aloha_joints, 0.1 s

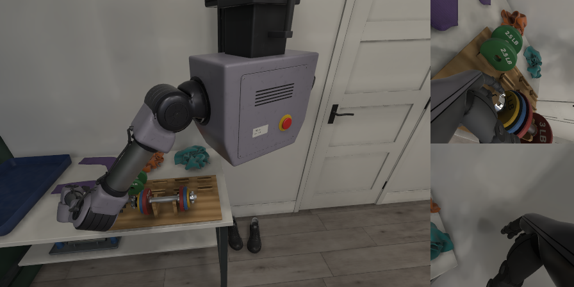R joints 23 17 135 17 -106 6, 499 -312 1232, 22 -6 -97, 97 11 21, 96, tips 15 -12 123, 26 105 124, 5 106 125, -16 106 122, -40 102 103. L joints 0 42 67 107 -87 14, 336 367 924, -35 -93 -8, -74 22 64, 54, tips 15 -1 124, 25 -97 125, 5 -43 74, -11 -40 66, -27 -38 59. Torso joints 594. Base. Camera -424 364 1590, 75 -43 -51, -51 -86 -2
[0.000, 0.733, 1.165, 1.870, -1.519, 0.237, 0.56, 0.015, -0.001, 0.124, 0.025, -0.097, 0.125, 0.005, -0.043, 0.074, -0.011, -0.040, 0.066, -0.027, -0.038, 0.059, 0.402, 0.296, 2.348, 0.297, -1.853, 0.100, 1.00, 0.015, -0.012, 0.123, 0.026, 0.105, 0.124, 0.005, 0.106, 0.125, -0.016, 0.106, 0.122, -0.040, 0.102, 0.103, 0.594, 0.000, 0.000, 0.000]

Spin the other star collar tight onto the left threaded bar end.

[-0.081, 0.794, 1.227, 1.954, -1.490, 0.230, 0.54, 0.015, -0.001, 0.124, 0.025, -0.093, 0.126, 0.005, -0.043, 0.074, -0.011, -0.040, 0.065, -0.027, -0.038, 0.060, 0.401, 0.294, 2.350, 0.295, -1.854, 0.099, 1.00, 0.015, -0.012, 0.123, 0.026, 0.105, 0.124, 0.005, 0.106, 0.125, -0.016, 0.106, 0.122, -0.040, 0.102, 0.103, 0.594, 0.000, 0.000, 0.000]
